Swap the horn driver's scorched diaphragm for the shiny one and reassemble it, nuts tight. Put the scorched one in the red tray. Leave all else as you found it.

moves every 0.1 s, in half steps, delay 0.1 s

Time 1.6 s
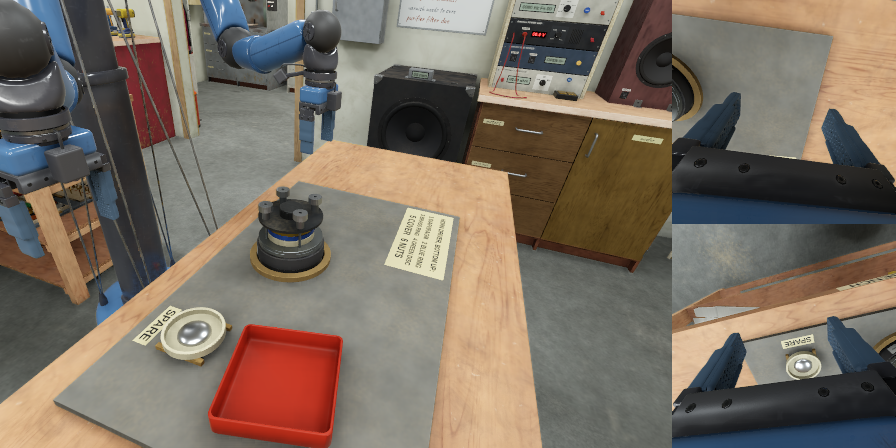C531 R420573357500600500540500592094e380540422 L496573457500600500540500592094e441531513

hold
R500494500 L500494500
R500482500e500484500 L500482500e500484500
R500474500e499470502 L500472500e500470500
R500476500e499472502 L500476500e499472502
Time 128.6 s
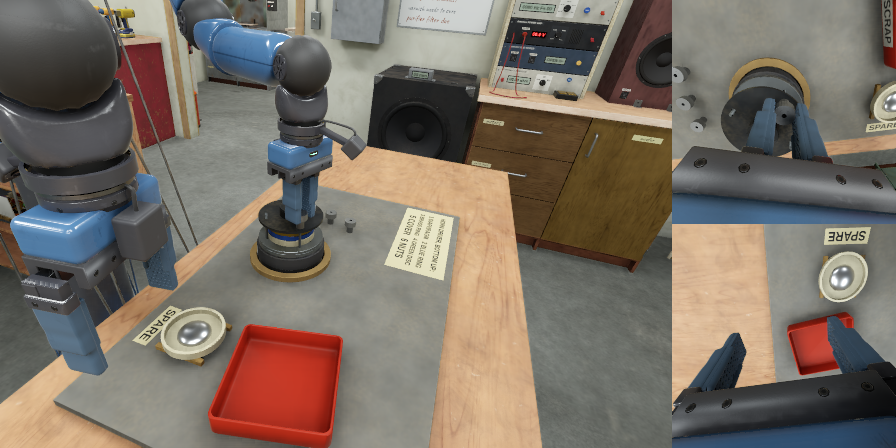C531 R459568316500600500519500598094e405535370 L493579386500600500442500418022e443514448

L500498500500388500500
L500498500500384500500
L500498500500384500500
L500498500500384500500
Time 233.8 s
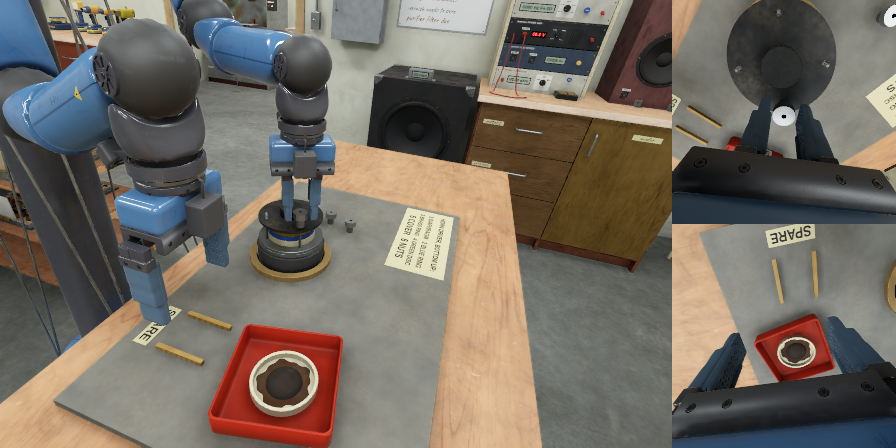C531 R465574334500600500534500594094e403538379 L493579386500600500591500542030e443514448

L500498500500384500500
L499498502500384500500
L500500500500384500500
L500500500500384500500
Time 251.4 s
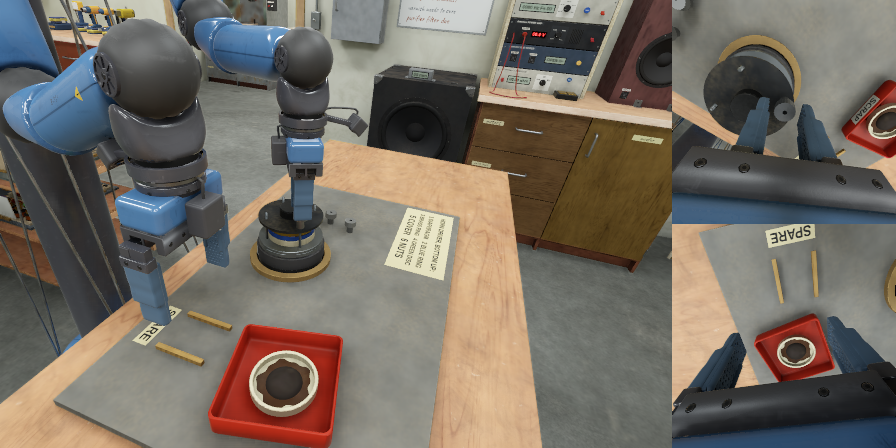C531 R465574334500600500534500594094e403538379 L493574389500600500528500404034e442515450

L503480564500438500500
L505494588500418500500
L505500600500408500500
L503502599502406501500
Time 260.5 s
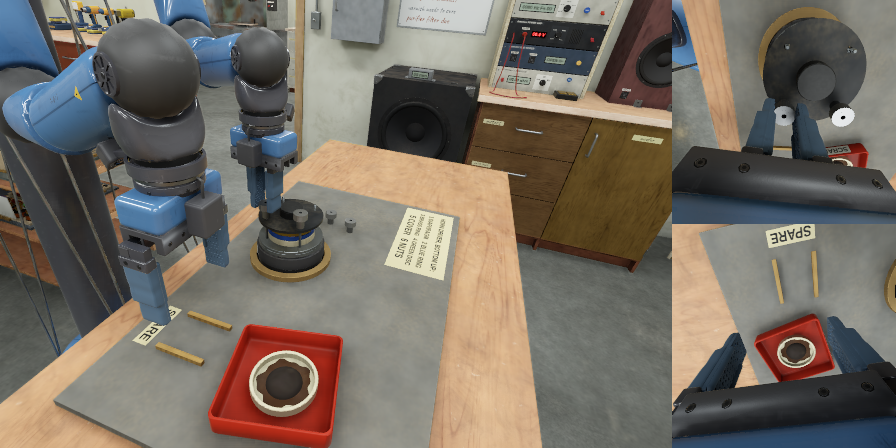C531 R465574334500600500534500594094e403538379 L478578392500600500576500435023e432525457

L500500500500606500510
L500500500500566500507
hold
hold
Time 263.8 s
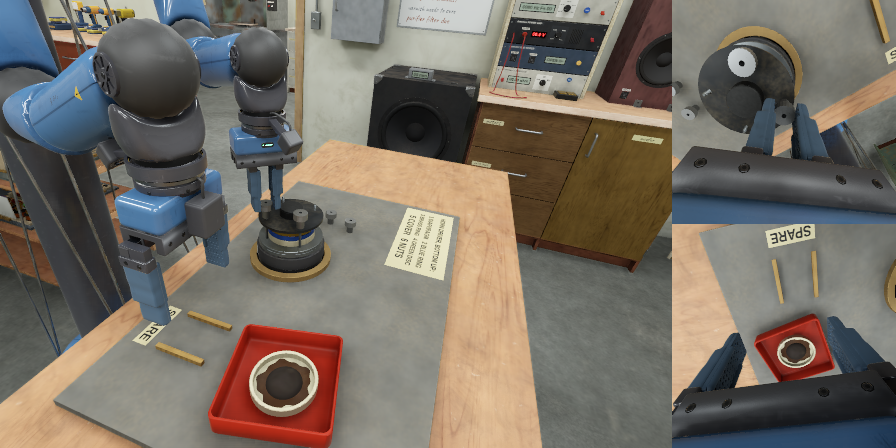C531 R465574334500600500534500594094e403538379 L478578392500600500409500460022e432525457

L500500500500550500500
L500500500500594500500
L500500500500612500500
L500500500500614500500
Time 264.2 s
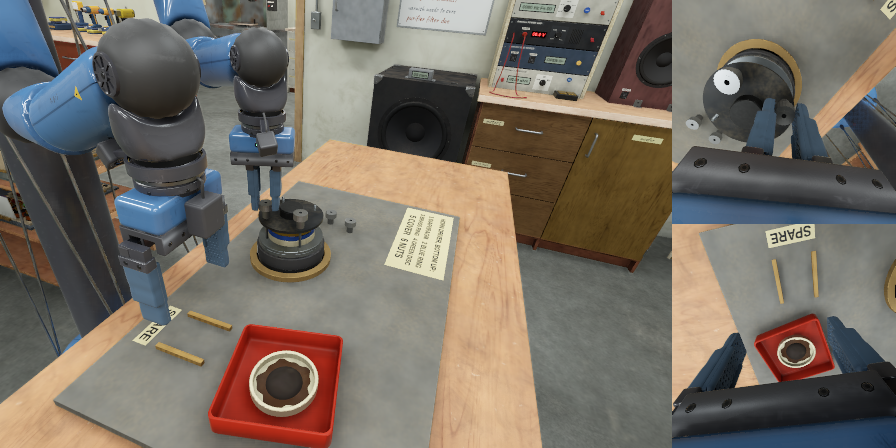C531 R465574334500600500534500594094e403538379 L478578392500600500401500517022e432525457

L499500502500616500500
L499500502500616500500
L500500500502616501500
L500500500501616498500
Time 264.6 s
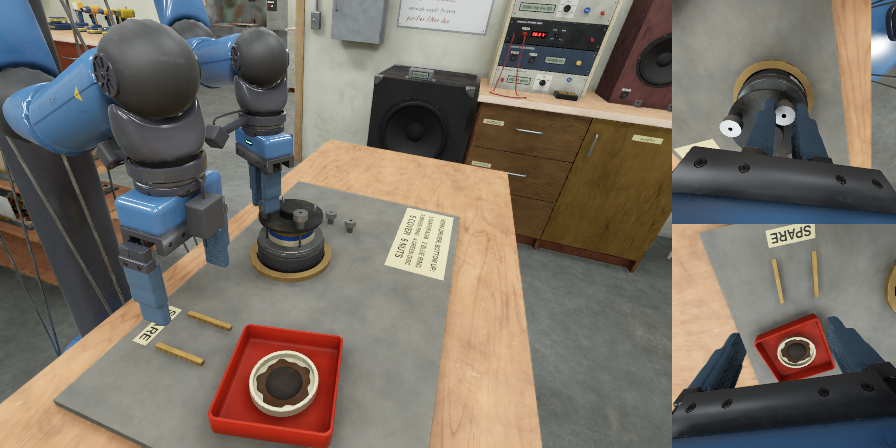C531 R465574334500600500534500594094e403538379 L478578392500600500462500592022e432525457

L499500502500616500500
L499500502502616501500
L499500502501614498500
L499500502501614498500
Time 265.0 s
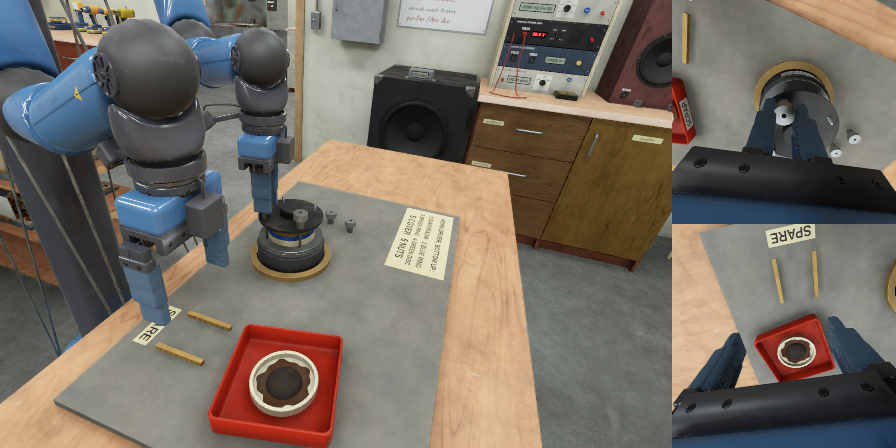C531 R465574334500600500534500594094e403538379 L478578391500600500537500593022e432525457

L499500502501616498500
L499500502501616498500
L499500502501616498500
L499500502501614498500
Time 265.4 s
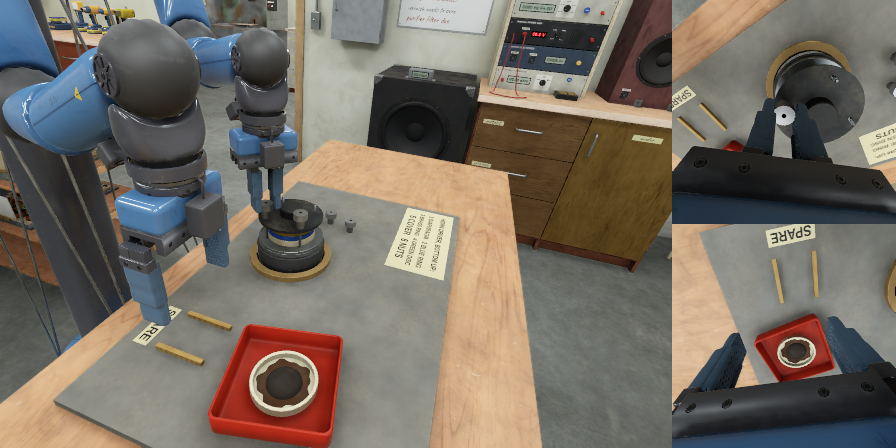C531 R465574334500600500534500594094e403538379 L478578391500600500596500529022e432525457

L499500502501614498500
L499500502501616498500
L499500502501616498500
L499500502501616498500
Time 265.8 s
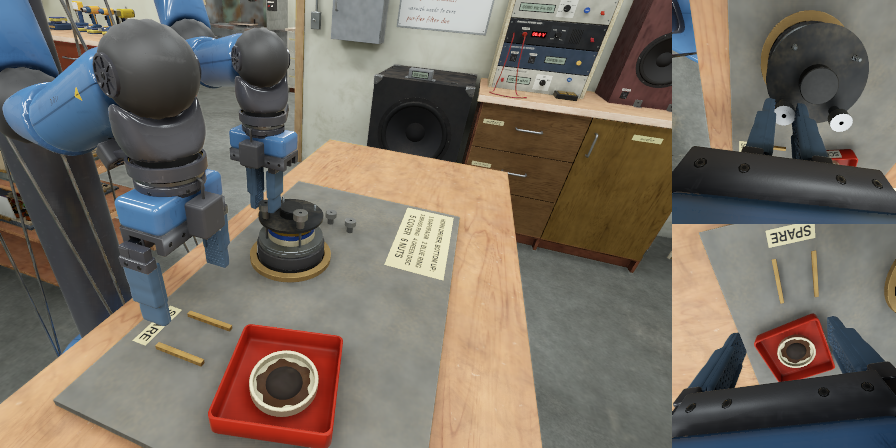C531 R465574334500600500534500594094e403538379 L478578391500600500583500445022e432525457

L499500502501616498500
L499500502501608498510
L499500502498566499508
L500500500498522499500
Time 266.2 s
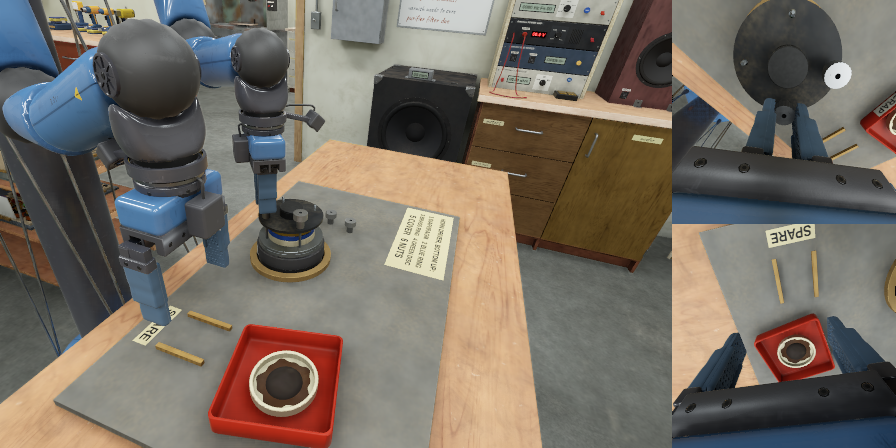C531 R465574334500600500534500594094e403538379 L478578392500600500525500403022e432525457

hold
hold
hold
hold
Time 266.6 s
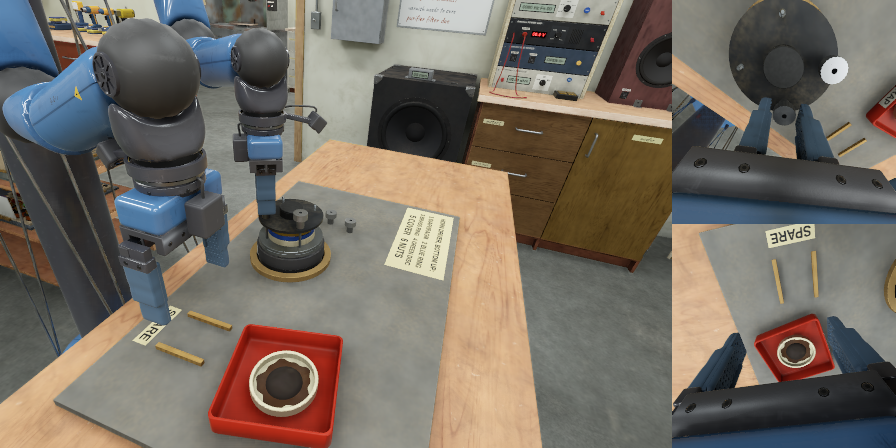C531 R465574334500600500534500594094e403538379 L478578392500600500524500403030e432525457

hold
L500498500500450500500
L499498502500402500500
L499500502500386500500
L500500500500384500500
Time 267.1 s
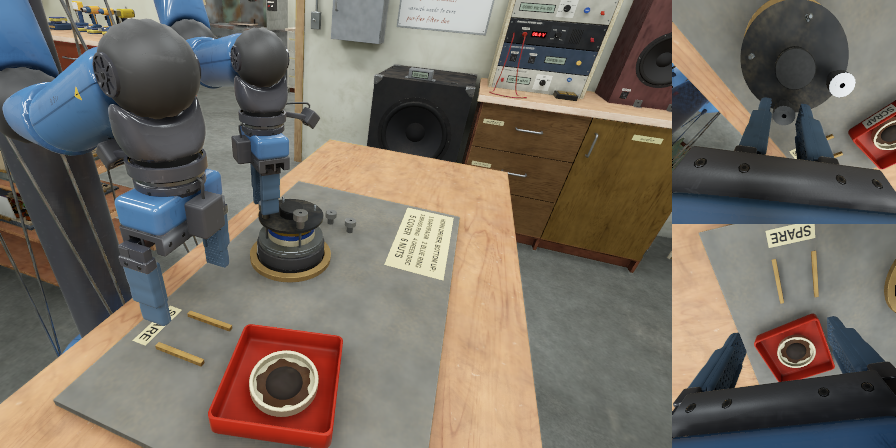C531 R465574334500600500534500594094e403538379 L477578392500600500574500433030e432525457

L500498500500384500500
L500498500500384500500
L500500500500386500500
L500500500500386500500
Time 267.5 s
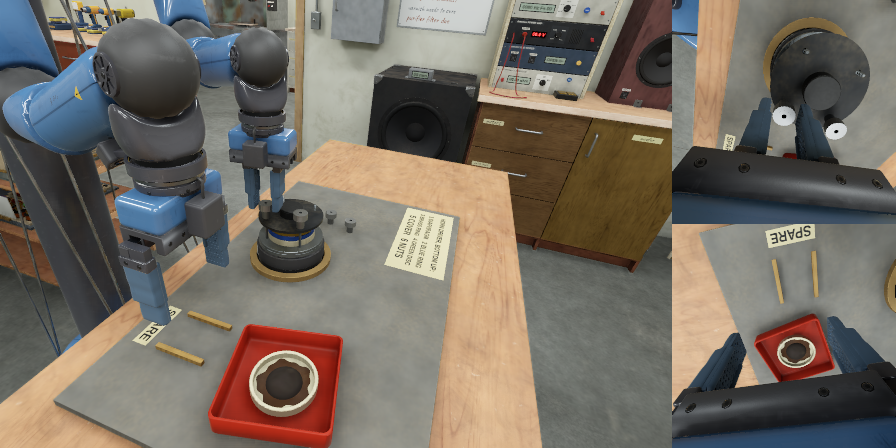C531 R465574334500600500534500594094e403538379 L478578392500600500600500504030e432525457

L500500500500384500500
L500500500500384500500
L500500500500384500500
L499500502500384500500
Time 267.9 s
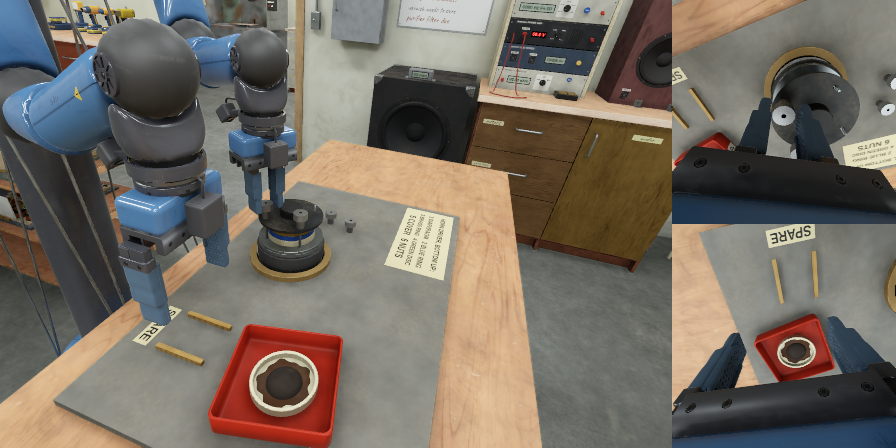C531 R465574334500600500534500594094e403538379 L478578392500600501560499580030e432525457

L499500502498386499500
L500500500498386499500
L500498500500384500500
L500498500500384500500
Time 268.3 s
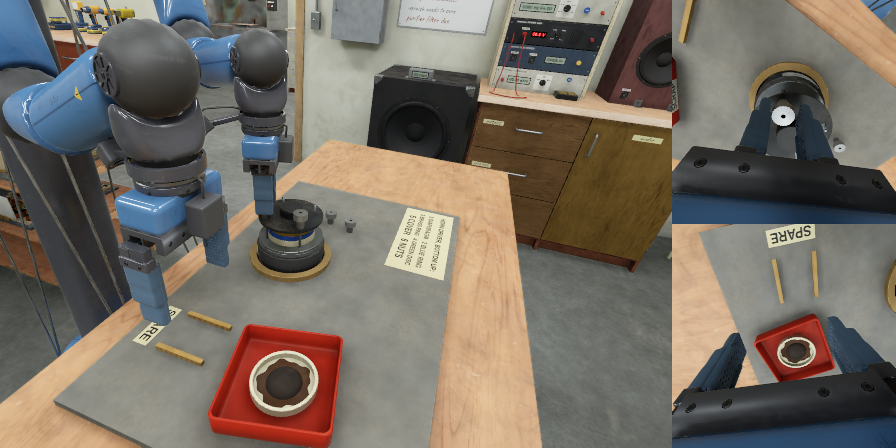C531 R465574334500600500534500594094e403538379 L478578392500600500475500597030e432525457

L500500500500384500500
L500500500498386499500
L500498500498386499500
L499500502500384500500
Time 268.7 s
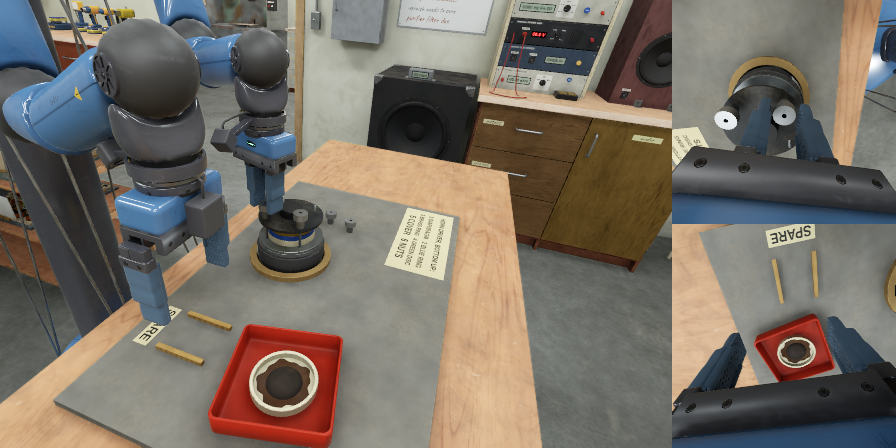C531 R465574334500600500534500594094e403538379 L478578392501600500409500542030e432525457

L500500500500384500500
L500500500500392500470
L500498500500434500500
L500498500500478500500
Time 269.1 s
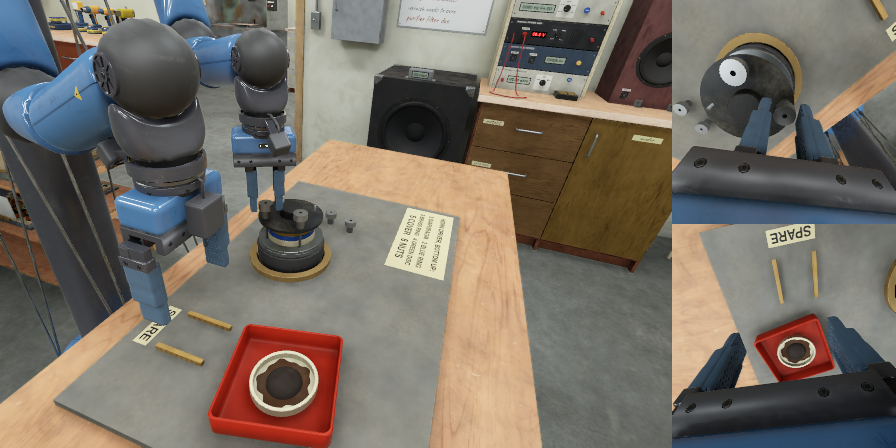C531 R465574334500600500534500594094e403538379 L478578392500600500407500463030e432525457

hold
hold
hold
L500500500500508500500
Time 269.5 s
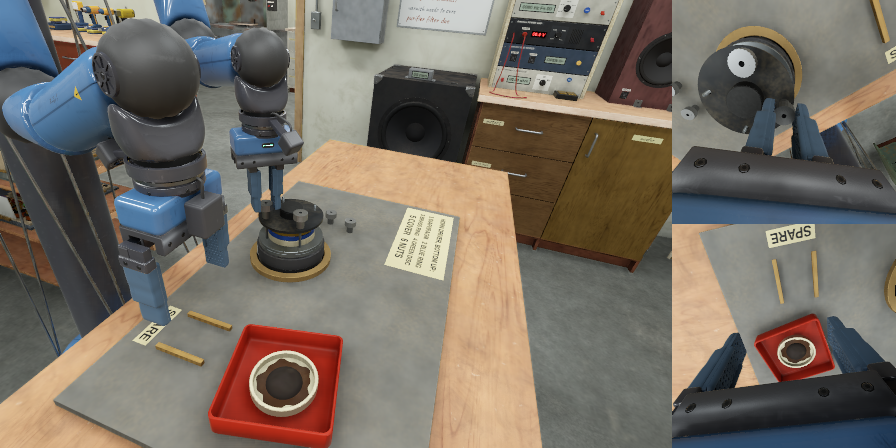C531 R465574334500600500534500594094e403538379 L478578391500600500409500459023e432525457

L500500500500550500500
L499500502500594500500
L499500502500612500500
L500500500500614500500
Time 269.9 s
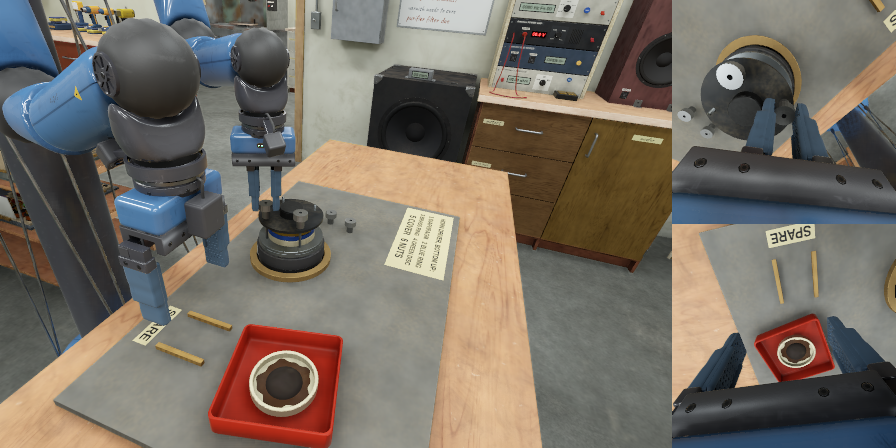C531 R465574334500600500534500594094e403538379 L478578391500600500400500506023e432525457

L500500500500614500500
L500500500500616500500
L500500500500616500500
L500500500500616500500
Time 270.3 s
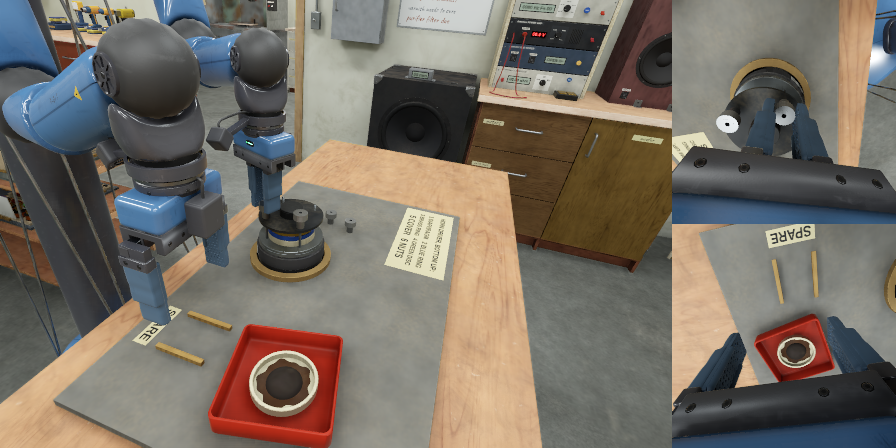C531 R465574334500600500534500594094e403538379 L478578391500600500442500581023e432525457

L500500500500616500500
L500500500500616500500
L500500500500614500500
L500500500500614500500
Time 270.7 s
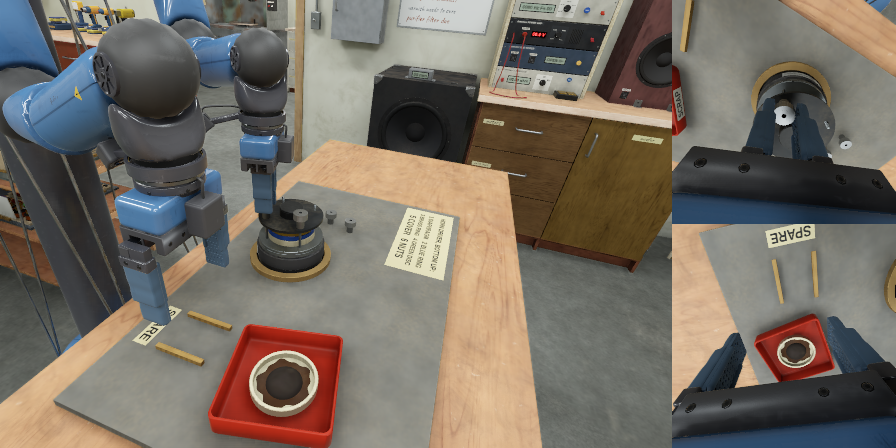C531 R465574334500600500534500594094e403538379 L478578392500600500527500596023e432525457

L500500500500616500500
L500500500500616500500
L500500500500614500500
L500500500500614500500
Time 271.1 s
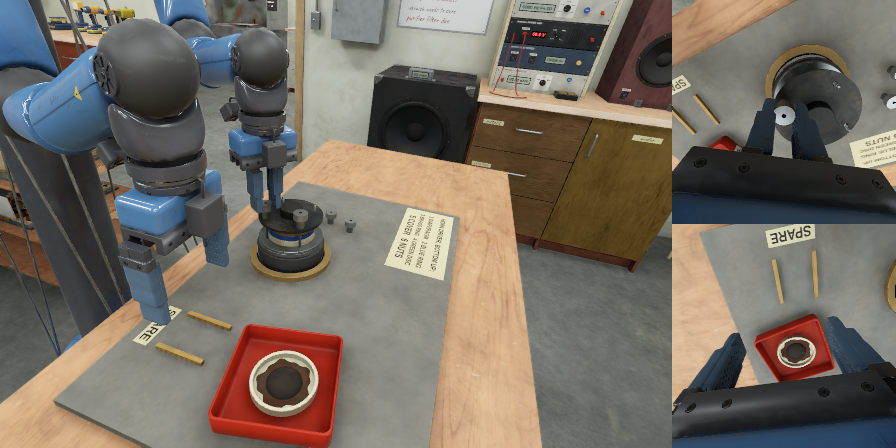C531 R465574334500600500534500594094e403538379 L478578392500600500592500540023e432525457

L500500500501616498500
L500500500501616498500
L500500500501616498500
L500500500501616498500
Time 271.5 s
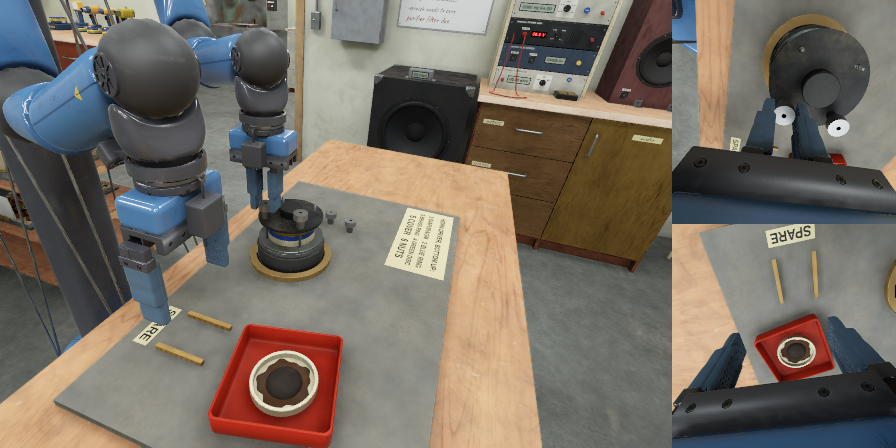C531 R465574334500600500534500594094e403538379 L478578392500600500589500454023e432525457

L500500500501616498500
L500500500501608498510
L500500500501566498507
L500500500501522498500
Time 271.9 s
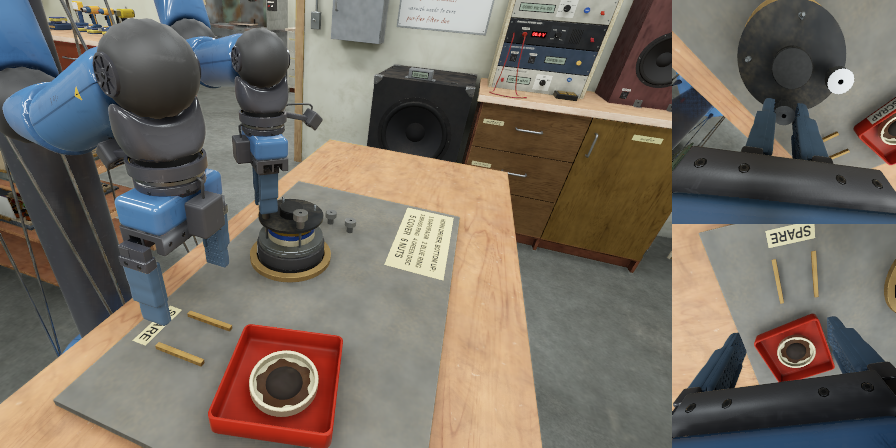C531 R465574334500600500534500594094e403538379 L478578392500600500528500404023e432525457

hold
hold
L499500502500500500500
hold
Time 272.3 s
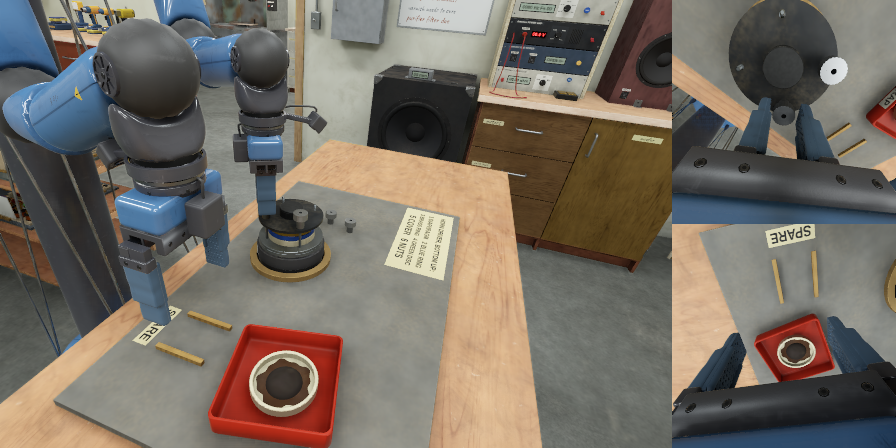C531 R465574334500600500534500594094e403538379 L478578391500600500524500403030e432525457

hold
hold
L500500500500450500500
L500500500498400499500
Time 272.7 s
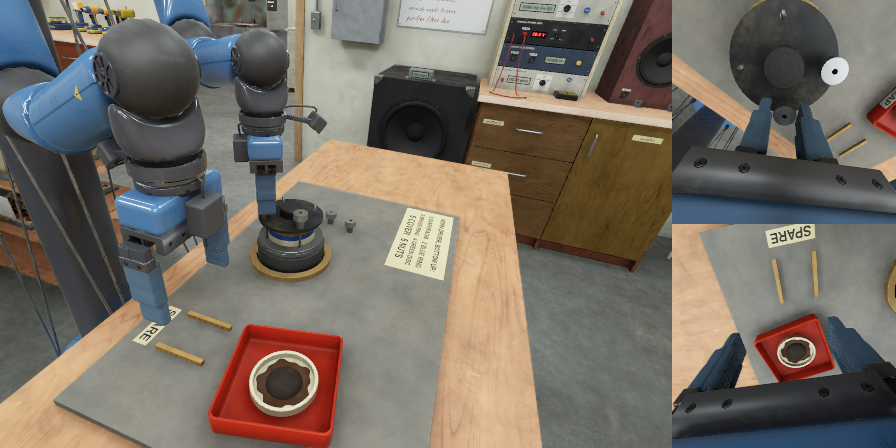C531 R465574334500600500534500594094e403538379 L478579392500600500539500408030e432525457

L500498500498386499500
L500498500500386500500
L500498500500384500500
L500500500500384500500
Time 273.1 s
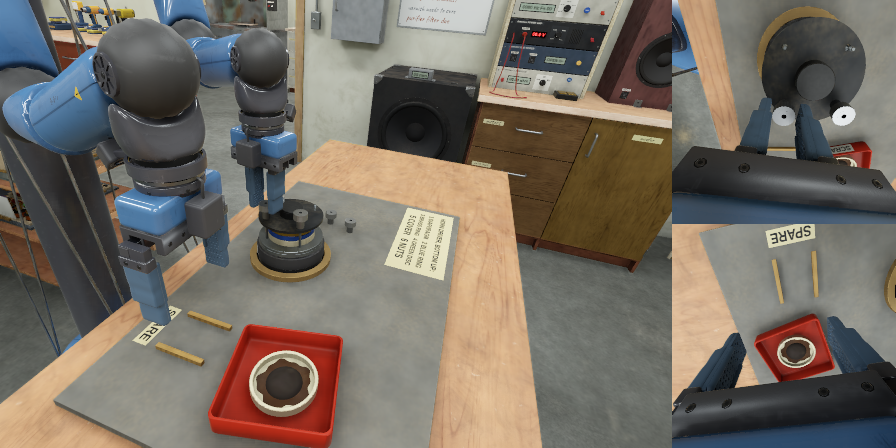C531 R465574334500600500534500594094e403538379 L478578392501600500596499471030e432525457

L500500500500386500500
L500500500500386500500
L500500500499384502500
L500500500499384502500
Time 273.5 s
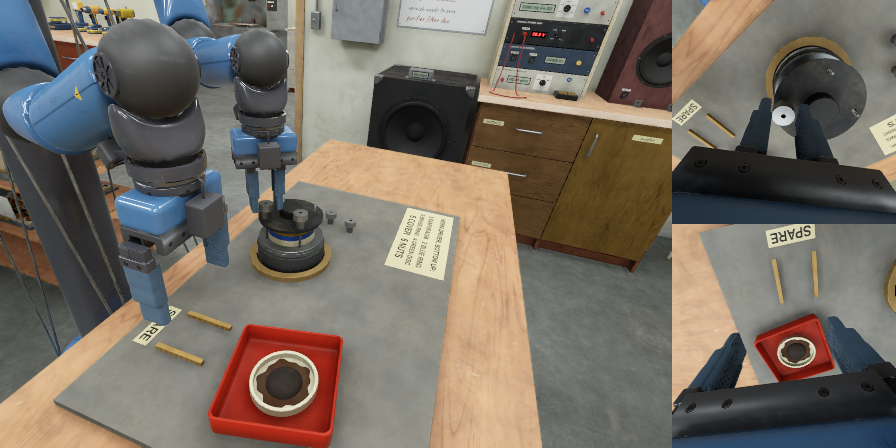C531 R465574334500600500534500594094e403538379 L478579392500600500583500556030e432525457

L500500500500384500500
L499500502500384500500
L497498501500384500500
L500498500500386500500
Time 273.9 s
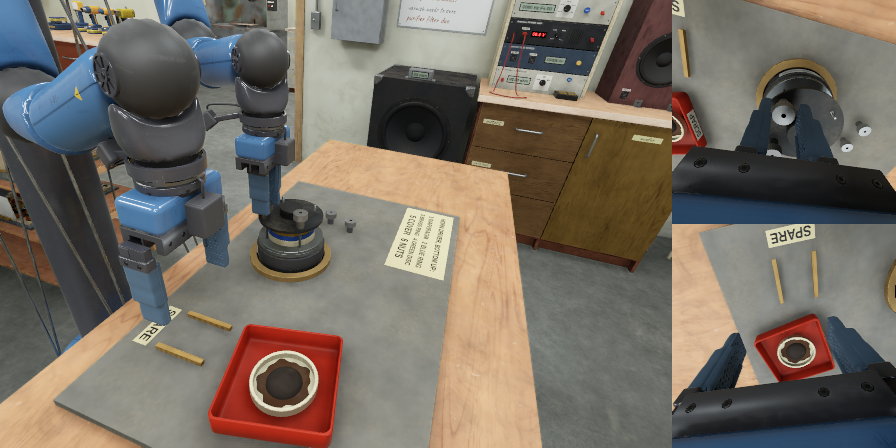C531 R465574334500600500534500594094e403538379 L478579392500600500508500600030e432525457

L500500500500386500500
L500500500500384500500
L500500500500384500500
L500500500500384500500
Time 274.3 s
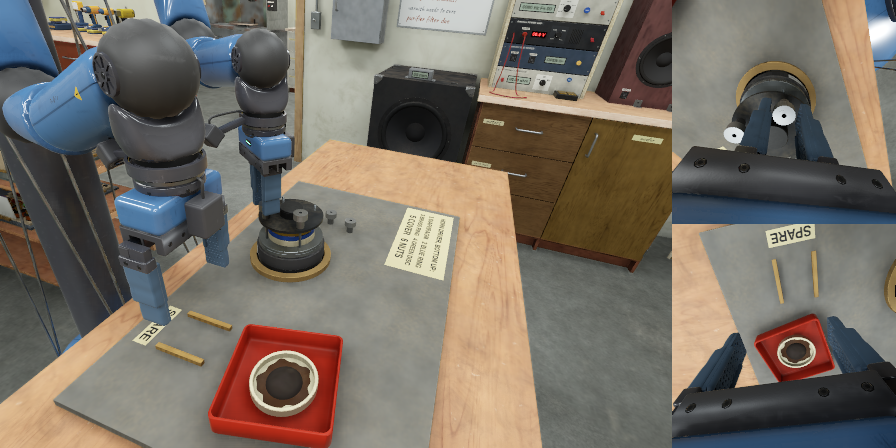C531 R465574334500600500534500594094e403538379 L478579392500600500428500569030e432525457

L499500502500384500500
L500498500498386499500
L500498500498386499500
L500500500500394500470
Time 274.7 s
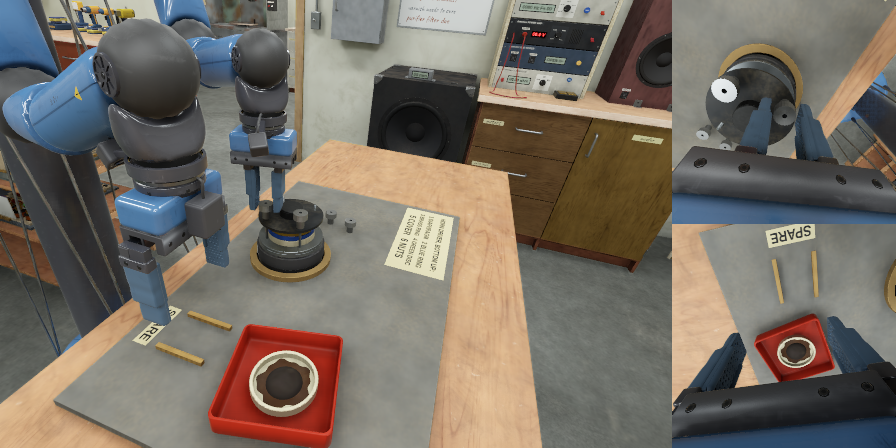C531 R465574334500600500534500594094e403538379 L478578392500600500401500488030e432525457

L500500500500434500500
L500500500500478500500
hold
L500500500500508500500
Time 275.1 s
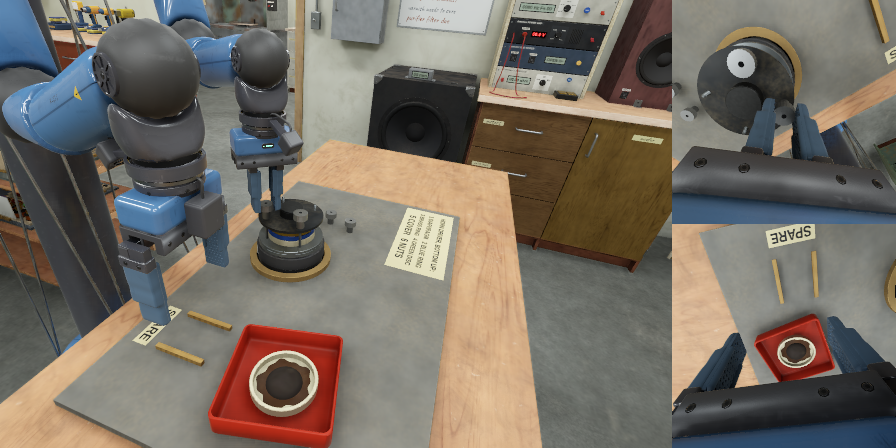C531 R465574334500600500534500594094e403538379 L478579391500600500409500459023e432525457

L500500500500548500500
L500500500501594498500
L500500500501612498500
L500500500501614498500
